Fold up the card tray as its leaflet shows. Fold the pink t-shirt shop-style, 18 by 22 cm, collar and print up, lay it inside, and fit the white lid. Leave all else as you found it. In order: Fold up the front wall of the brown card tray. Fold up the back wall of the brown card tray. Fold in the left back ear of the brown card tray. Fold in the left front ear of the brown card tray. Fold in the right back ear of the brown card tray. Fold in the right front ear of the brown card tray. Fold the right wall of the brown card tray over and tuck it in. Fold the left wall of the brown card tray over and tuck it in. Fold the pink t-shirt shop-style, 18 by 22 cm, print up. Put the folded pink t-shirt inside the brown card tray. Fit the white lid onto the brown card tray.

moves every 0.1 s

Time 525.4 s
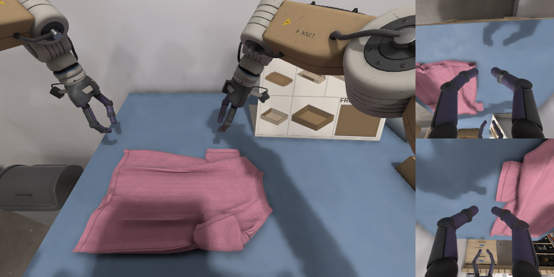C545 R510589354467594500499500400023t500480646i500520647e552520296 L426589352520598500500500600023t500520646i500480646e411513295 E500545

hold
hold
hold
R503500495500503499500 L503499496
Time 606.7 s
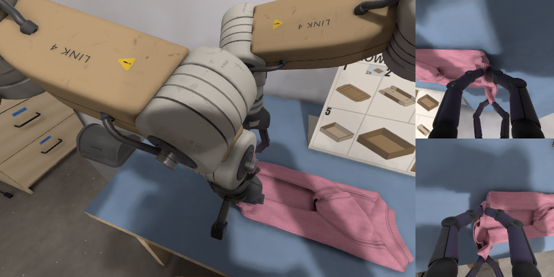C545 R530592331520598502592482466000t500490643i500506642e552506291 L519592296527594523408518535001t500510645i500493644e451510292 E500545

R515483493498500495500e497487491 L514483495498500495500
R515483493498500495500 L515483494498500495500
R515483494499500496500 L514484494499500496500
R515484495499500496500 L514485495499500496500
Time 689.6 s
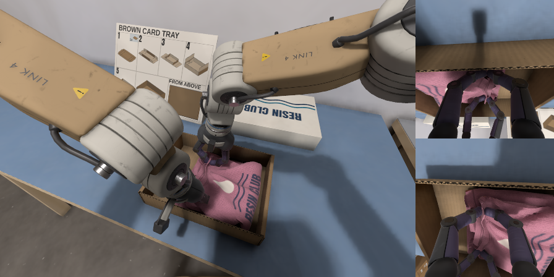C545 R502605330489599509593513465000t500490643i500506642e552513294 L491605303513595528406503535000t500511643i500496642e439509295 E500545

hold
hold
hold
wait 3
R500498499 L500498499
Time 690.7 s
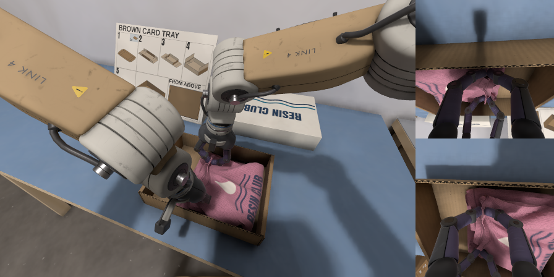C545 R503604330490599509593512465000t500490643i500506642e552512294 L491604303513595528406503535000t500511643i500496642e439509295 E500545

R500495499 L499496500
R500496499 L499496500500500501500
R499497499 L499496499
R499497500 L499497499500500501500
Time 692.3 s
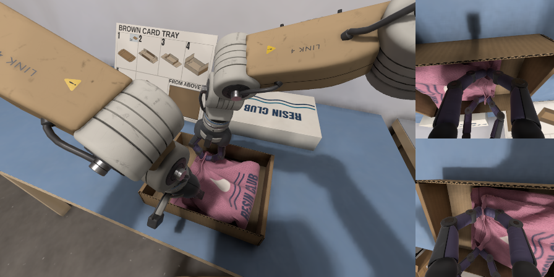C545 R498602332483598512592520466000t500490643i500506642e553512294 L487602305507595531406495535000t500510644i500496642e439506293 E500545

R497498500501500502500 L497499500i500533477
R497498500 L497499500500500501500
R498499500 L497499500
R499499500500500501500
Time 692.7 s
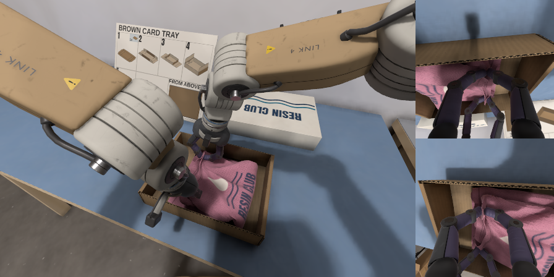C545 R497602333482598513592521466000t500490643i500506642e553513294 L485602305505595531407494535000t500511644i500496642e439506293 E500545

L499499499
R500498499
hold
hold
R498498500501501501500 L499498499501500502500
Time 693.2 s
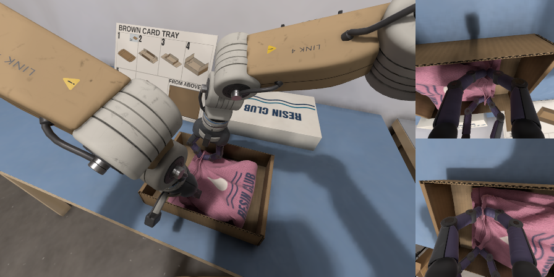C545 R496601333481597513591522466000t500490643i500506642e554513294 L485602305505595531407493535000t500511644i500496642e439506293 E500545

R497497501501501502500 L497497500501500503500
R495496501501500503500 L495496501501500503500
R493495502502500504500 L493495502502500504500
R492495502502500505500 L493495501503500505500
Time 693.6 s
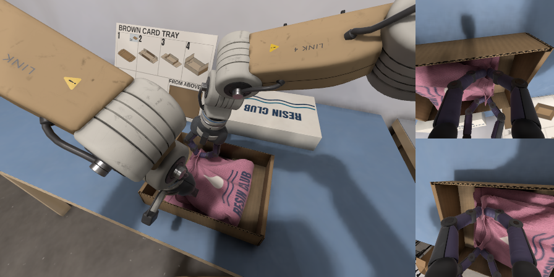C545 R494600334476596515590527466000t500490643i500506642e554513295 L483601306500594533407488535000t500511644i500496642e440504292 E500545

R492496501502500505500 L493495501502500505500
R492495502502500505500 L493495501502500505500
R492495502501500504500 L493495502502500504500e504494496
R493494502501500504500 L494494502502500504500e504492495
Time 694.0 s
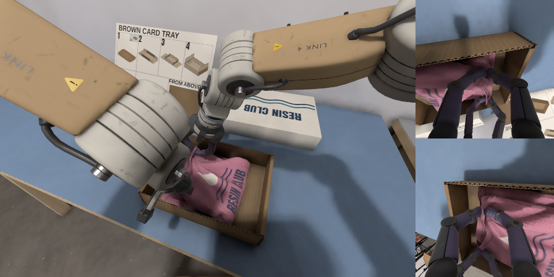C545 R490599335470594517588534467000t500489643i500506642e556514295 L479599307494593536408481534000t500511644i500496642e443502291 E500545

R493494501502500504500 L494494501501500504500e504491494
R493494502502500504500 L493494501501500504500e504491493
R492494502501500504500i500467477 L493494501502500504500e504492494
R492494502501500504500 L494494501501500504500t500473484e503494496
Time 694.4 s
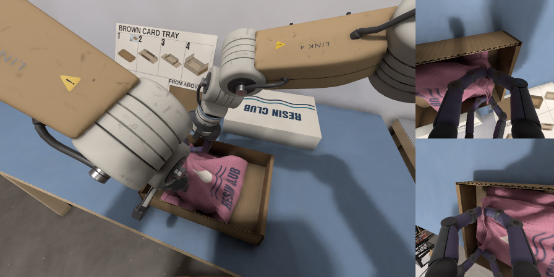C545 R486597337465592519586540468000t500489643i500506642e557514296 L476597308488592538410475534000t500511644i500496642e445498288 E500545

R493494501502500504500 L494494501501500504500
R494495501502500504500 L495494501502500503500
R494495501502500504500 L495495501502500503500
R493494502501500504500 L494495501501500504500
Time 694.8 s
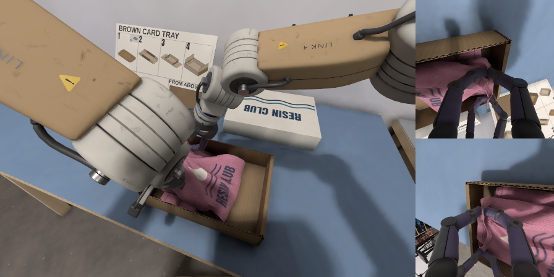C545 R483595338460589521583545469000t500489643i500505642e558515296 L474595309484590539411469534000t500511644i500496642e446497286 E500545

R494494502501500503500 L494495501501500504500
R495496501501500503500 L496495501501499503500
R496497500 L497496500501499502500
R498498499501500501500 L498498499501500501500
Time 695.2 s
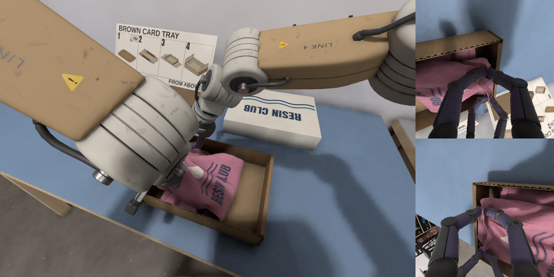C545 R481594339457587522582548469000t500489643i500505642e558515296 L472594310480589540412466533000t500511644i500496642e447496285 E500545

hold
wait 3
R501500499 L501500499
R502502498 L501503499
R504505498 L502505499
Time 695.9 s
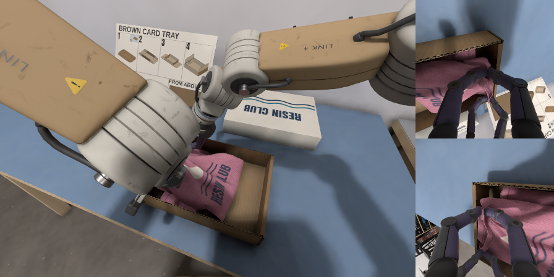C545 R481594338456587522582549469000t500489643i500505642e558516297 L472595310480589541412465533000t500511644i500496642e447496286 E500545

R504507498 L503507498
R504508497 L503508498
R504508497 L503508498
R504508498 L503508498
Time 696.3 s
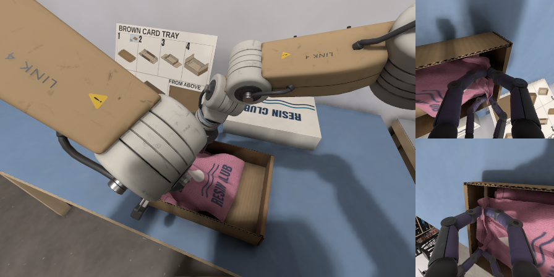C545 R483598338456587522582549469000t500489643i500505642e560518297 L473599310480589541412465533000t500511644i500496642e450499287 E500545

R503508498 L502508498
R503508498 L502508498
R503507498 L502507498
R503506497 L502506498e501509505
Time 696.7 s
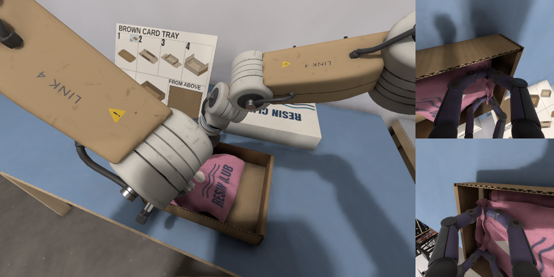C545 R484602338456587522582549469000t500489643i500505642e561520298 L474603309480589541412465533000t500511644i500496642e452502288 E500545

R502505497 L502505498e499509506
R502504499 L501503498e499508505
R501502499 L501502498e498507505
hold
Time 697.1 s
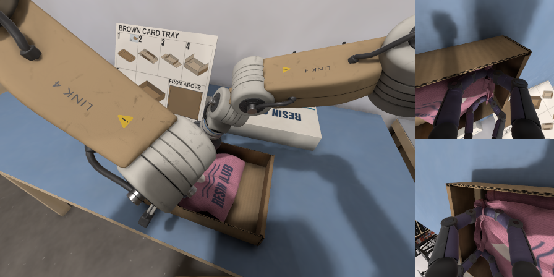C545 R485604337456587522582549469000t500489643i500505642e562521298 L475604309480589541412465533000t500511644i500496642e452505290 E500545

hold
R500499499
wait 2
R501499499
R501500499499500500500 L500500499499500499500
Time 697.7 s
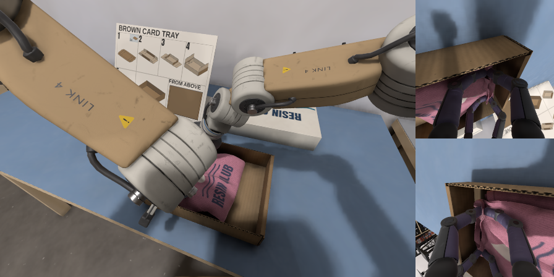C545 R485604337456587522582549469000t500489643i500505642e562521299 L475604309480589541412465533000t500511644i500496642e453506290 E500545

R501500498 L501500499
R501500498500500499500 L501499498e501497498
R502499498 Le502496497
R503499498500500499500 L502499498500501499500
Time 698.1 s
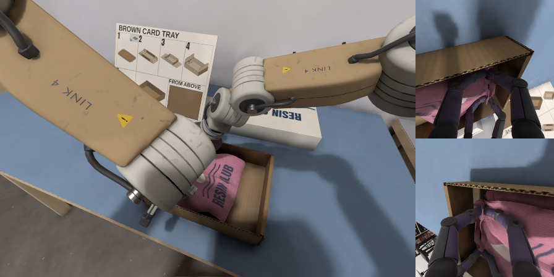C545 R486604337457588522582548469000t500489643i500505642e562521299 L475604309481590540412467533000t500511644i500496642e453505289 E500545

R505500497499500498500 L504500498499501497500
R506500497498500496500 L507499496499500496500
R508499496498500495500 L509499495498500495500
R509499495498500495500 L510499495498500495500
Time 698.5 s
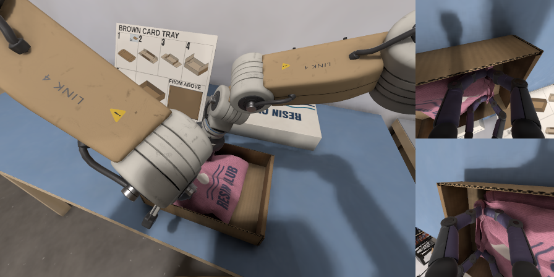C545 R489605336462591519585542468000t500489643i500505642e561519298 L479605308487592538410473534000t500511644i500496642e451504290 E500545

R509500495498500495500 L510500495498500495500
R509499496498500495500 L510500495498500495500
R509499496498500494500 L510500495498500494500
R508500496499500494500 L510499495498500494500
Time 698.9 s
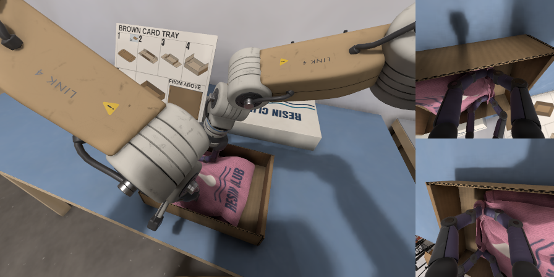C545 R493605334469594517588534467000t500489643i500505642e560517297 L483605306494593535408481535000t500511644i500496642e449505291 E500545

R508500495499500495500 L510500495498500494500
R508500495498500495500 L510500495498500494500
R507499496498500496500 L509500495498500495500
R505499497499500497500 L507500496498500497500
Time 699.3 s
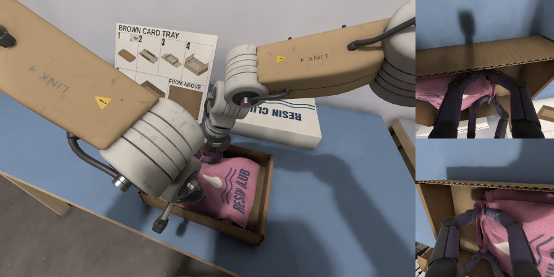C545 R496605333475596514590528466000t500489643i500505642e558516297 L487605304501595533407489535000t500510644i500497642e447506292 E500545

L504500498499500498500
Li500533476
R501500499
L499499499
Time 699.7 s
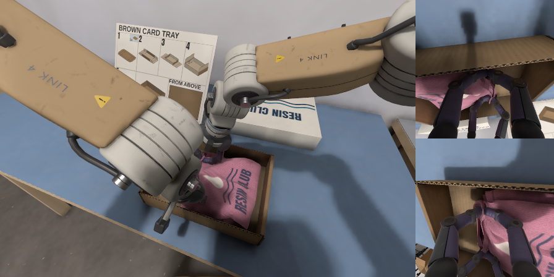C545 R497605333476596514590527466000t500489643i500505642e558516296 L488605304502595532407490535000t500511644i500497642e446506292 E500545

Lt500472483
hold
hold
hold
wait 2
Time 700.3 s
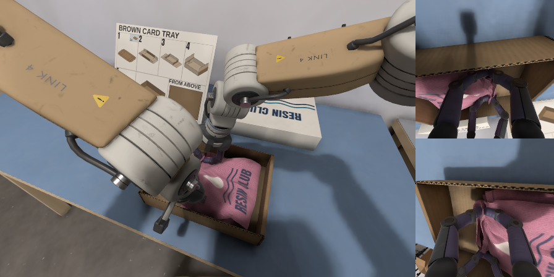C545 R497605333476596514590527466000t500489643i500505642e558516296 L488605304502595532407490535000t500512645i500498641e446506292 E500545

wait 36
R499498499 L500498499
R499496499 L500496499
R499493500 L500494499
R499491500 L499493499501499501500
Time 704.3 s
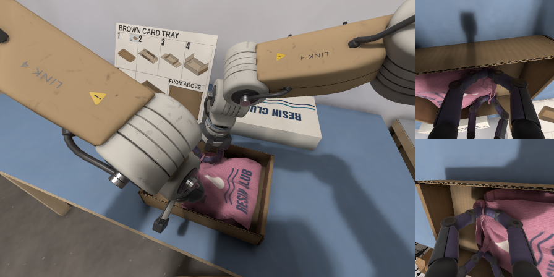C545 R496604333476596514590527466000t500489643i500505642e557515296 L488604304502595532407490535000t500512645i500499641e445505292 E500545

R498490500e498493497 L498492500
R498490500t500525486 L498492500500500501500
R496491500501500501500 L496492500500500502500
R495492501501500502500 L495492501501500503500
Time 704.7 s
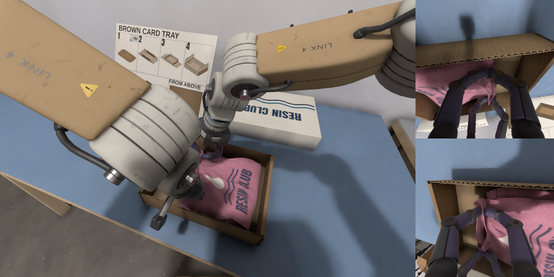C545 R495600333476596515590528466000t500489643i500506642e557512295 L486601304500595533407488535000t500512645i500499641e445503291 E500545

R495492502501500502500i500466476 L494492502502500503500
R495492502501500502500t500525485 L493492501502500503500
R494494501501500503500 L493495501501500504500
R494497501501500503500 L493498502501500504500
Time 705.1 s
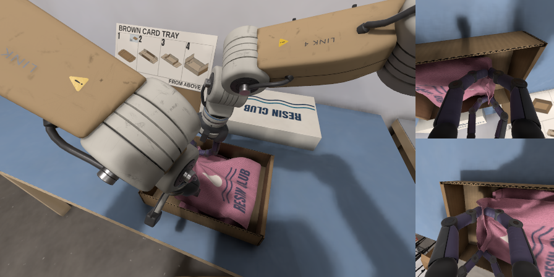C545 R493598334472595516589532467000t500490643i500506642e557512295 L484598305496594535408483534000t500512645i500499641e445501289 E500545

R495499502501500503500 L492499502502500504500
R495500501501500503500 L492499502502500504500
R497502500501500503500 L495501501501500503500
R498504500 L497504500500500502500
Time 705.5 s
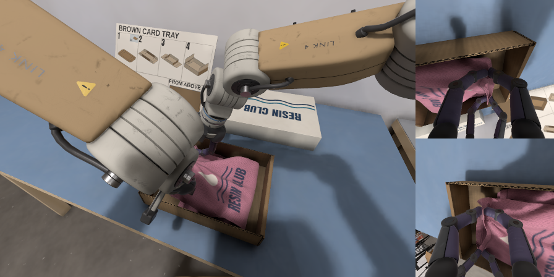C545 R491598335468593517587536467000t500490643i500506642e558513296 L480599307491593536409477534000t500512645i500499641e447501289 E500545

R498506500501500501500 L498506499501500502500e505503501
R498506499501500501500 L498506500e505503500
R500506499 L499505499
R500505499500500501500 L499505499500500501500
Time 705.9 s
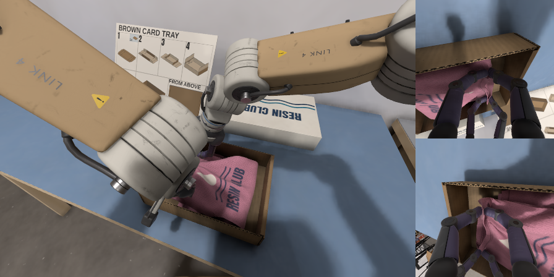C545 R490601336467593518587537467000t500489643i500506642e558515296 L480601307489592537409476534000t500512645i500499641e448502289 E500545

R500504499 L499505499
R500504499501500501500 L500504499501500501500
R500503499 L500503499i500531478
R500502499500500501500 L500502499
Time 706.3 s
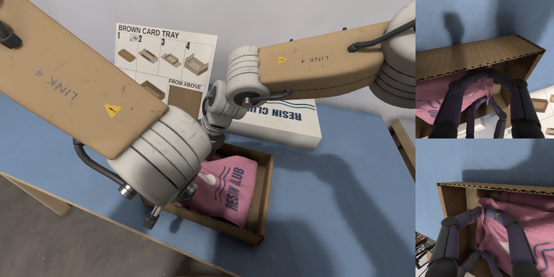C545 R490603336466592519587538468000t500489643i500506642e559517297 L479604307488592538410474534000t500512645i500499641e450504290 E500545

R500501499
hold
hold
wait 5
R499498499t500521489i500472482 L499498499500500501500t500473484i500528481
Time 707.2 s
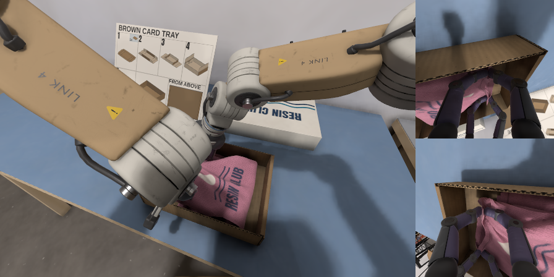C545 R490604336466592518586539468000t500489643i500506642e559517297 L479604307488592538410474534000t500512645i500499641e450504290 E500545

Rt500518491i500476486 Lt500484492i500514493
R498497500501500501500t500513495i500483492 L498498499t500497499i500495503
R498497500t500502500i500498500 L497497499t500505501i500485506
R497497500501500501500t500494502i500510503 L496496500500500501500t500506501i500483506
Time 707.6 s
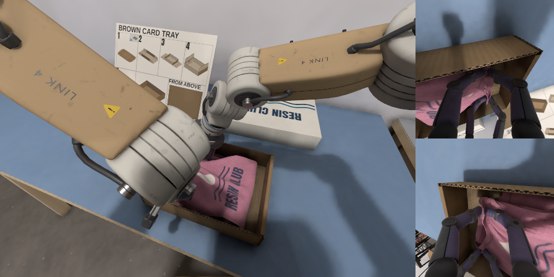C545 R489603336465592519586540468001t500489644i500507644e559517297 L478603307487592538410473534007t500514646i500490645e450504290 E500545

R496496500501500502500t500490502i500514503 L496496500501500502500t500508500i500484503
R496495500501501502500t500490502i500515503 L496496500501500502500t500505500i500493500
R497495501501501502500i500508502 L496496499501500502500t500503500i500497500
R496495501501500502500t500498500 L495496500501500503500i500499500
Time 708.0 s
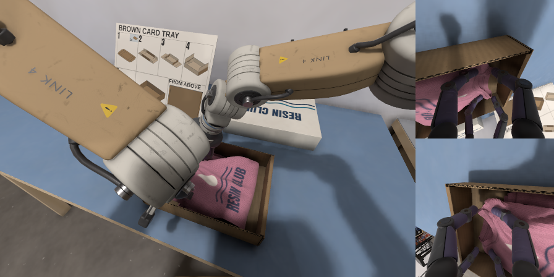C545 R487602337462590520585543468025t500479646i500521647e559517297 L477602308484591539411470534024t500520646i500480647e450503289 E500545

R496495501501499503500i500501500 L496495500501500503500t500501500i500499500
R496495500 L497496500t500501500
R498496500501500501500 L498497499501500501500
L498497499
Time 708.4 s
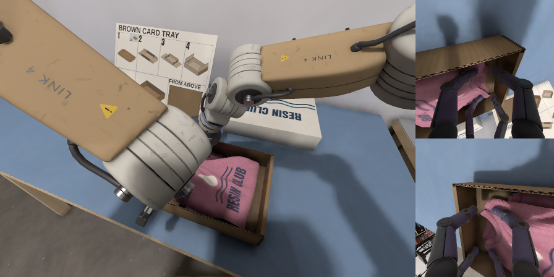C545 R486600337460589521584545469026t500479646i500521647e560517297 L475601308482590540412467533025t500521646i500479647e451502288 E500545

R500498499
L500499499
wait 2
R500492498 L501489498499500499500i500499500
R502485498499500499500t500499500i500501500 L501479498499499498500t500501500i500498500e490482492
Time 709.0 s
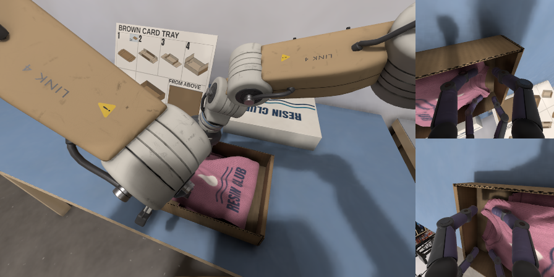C545 R486599337460589521584545469026t500479646i500521647e560517297 L475600308482590539411468533025t500521646i500479647e450501288 E500545

R505478498498500497500 L499470499499497497500e484476489
R508475497498501496500t500499500 L496466501498494495500t500502500i500498500e476478490
R512475496498503496500 L493467504498491493500e469483494
R516477496497505495500t500499500i500501500 L491470506498487492500t500502500
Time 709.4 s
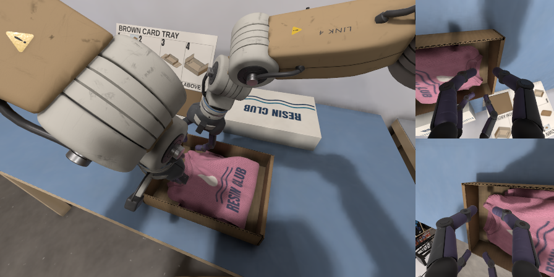C545 R490590337464591520585540466028t500478646i500522647e560510295 L474587309486592536407476526029t500523646i500477647e440491284 E500545

R520480495497507494500 L490474506498486492500i500499500
R523482494497507494500t500499500 L490477507498485492500
R524483493497507494500 L491483507499485492500
R525483494497508495500t500499500i500501500 L492489507500485492500t500501500i500499500
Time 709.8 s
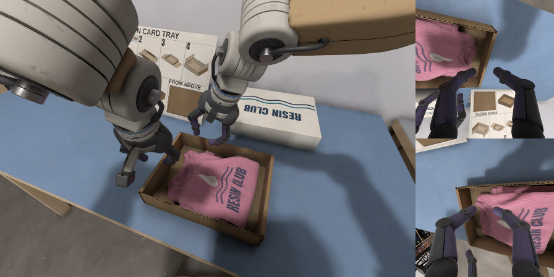C545 R499583335474595519584532456029t500477646i500523647e563503291 L470578312490595531401488506031t500524646i500476647e429489282 E500545

R525483494497508495500 L493494507500485492500
R525484494497507494500t500499500 L493495507500485492500
R523486494497507495500 L493496507500486492500
R522488495498508497500t500499500i500501500 L494496507500486491500i500499500
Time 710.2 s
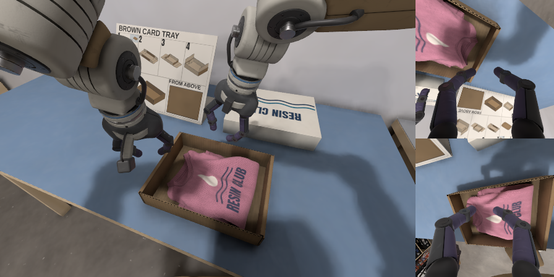C545 R510576332483597517580524445031t500476646i500524647e567498288 L467576315495596529401500483033t500525646i500475647e421490283 E500545

R520491496499509500500 L494496507501485492500
R519494497500510502500 L494496507501485492500t500501500
R520495497501511503500 L494496507500486492500e486503499
R518496497501510504500t500499500i500501500 L494496507500486492500
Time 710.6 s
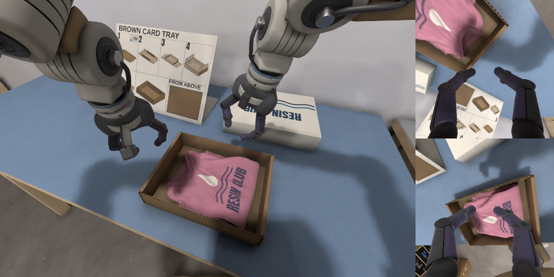C545 R519573331483597520570526434033t500475646i500524647e576496287 L464575319501596529408512462034t500526646i500475647e415492283 E500545

R518496498501510504500 L494495507500485492500
R518497498501511504500 L494495507500485491500i500499500
R517497498501511504500 L494496507500486491500
R518496497501510504500i500501500e519500494 L493496506500486492500
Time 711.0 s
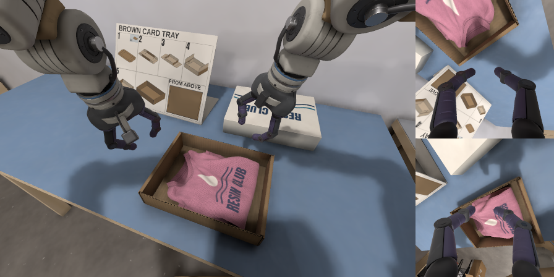C545 R526572331481595525557531424034t500474646i500525647e586497285 L462573323507595529421523443035t500526646i500474647e408494283 E500545

R518496497500510504500 L493496506500486492500
R517496498501510504500t500499500 L494496507501486492500t500501500
R517496498501510504500 L494496507501485492500
R518496498501511504500 L493496507500485492500
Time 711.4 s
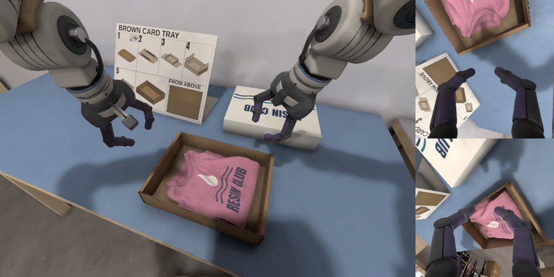C545 R534571331479593529542536417036t500473646i500526647e595497282 L459572326512594532439532427036t500527646i500474647e402496282 E500545

R518497497501511504500 L493496506500486492500
R517497498501510504500t500499500i500501500 L494496506500486492500t500501500i500499500
R517496498501510503500 L494496507500486492500
R517496498501510503500 L494496507500485492500e491503497
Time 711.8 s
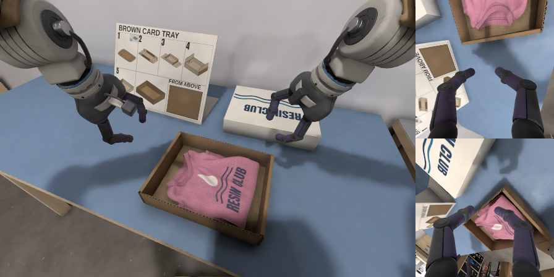C545 R541570330478591534527539412037t500472646i500526647e603498279 L456570330516593534460538416038t500528646i500473647e397499281 E500545

R518496497501511504500 L493495507501485491500
R518496497501511504500t500499500i500501500 L494495506501486491500i500499500
R517496497501510504500 L494496506500486492500
R516497498501510504500 L493496507500485492500
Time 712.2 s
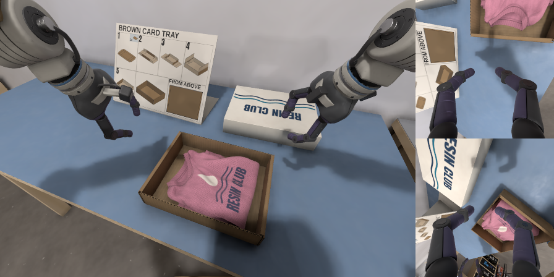C545 R549569330478590539510542410039t500472646i500527647e610500275 L453569333520590538485541410039t500528646i500473647e393501280 E500545

R514497499500508503500 L495497505500488493500
R510497498500506502500 L497497503500492495500
R505498498 L498498501500496498500
hold
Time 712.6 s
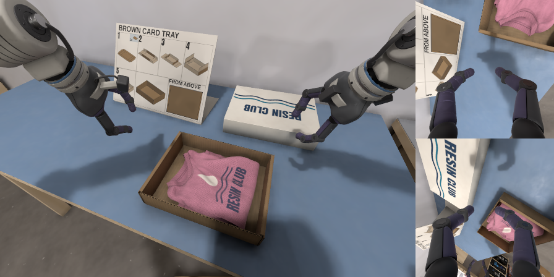C545 R553568329479589541500542409039t500471646i500527647e614501272 L452568335521589541500542409039t500528646i500472647e391502279 E500545

hold
hold
B501499495
B504499483
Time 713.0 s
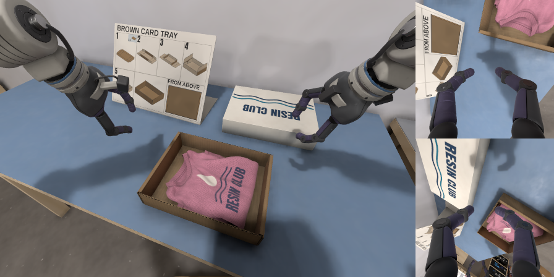C545 R553568329479589541500542409039t500471646i500527647e614501273 L452568335521589541500542409039t500528646i500472647e391502279 E500545

B507500466
B511500450
B513499441
B514499438
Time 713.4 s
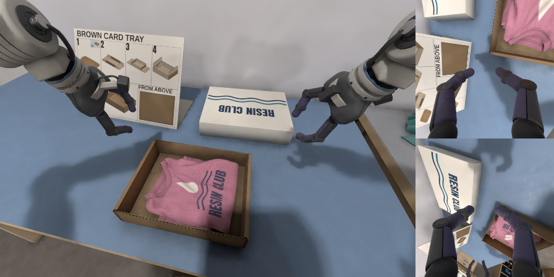C545 R553568330479589541500542409039t500471646i500527647e613501274 L452568335521589541500541409039t500528646i500472647e390502276 E500545

B513500441
B510500452
L499498498 B507499466
B504499483
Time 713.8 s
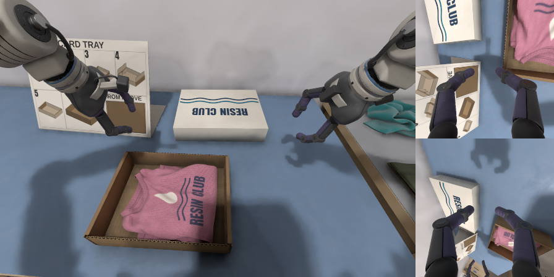C545 R553568329479589541500542409039t500471646i500527647e613501273 L452568335521589541500542409039t500528646i500472647e391502278 E500545

hold
hold
hold
hold
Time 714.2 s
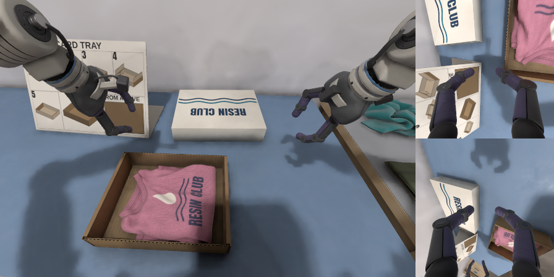C545 R553568329479589541500542409039t500471646i500527647e614501272 L452568335521589541500542409039t500528646i500472647e391502279 E500545

hold
R500502506502500500500 L503502504502500500500
R500506513503500501500 L506506511503500499500
R500511522505500501500 L510511518505501499500
